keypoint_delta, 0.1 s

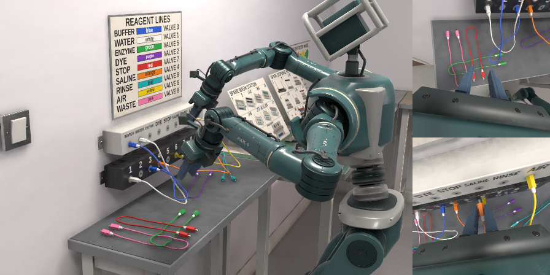R -51 423 1759, -50 83 25, 44 -1 90, 14. L -48 476 1370, -40 81 42, 72 -1 69, 31. Base. Camera 1516, 0 26 96, 100 -1 0

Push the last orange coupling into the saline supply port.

R493513504506500512494500488 L500500500 B500500500
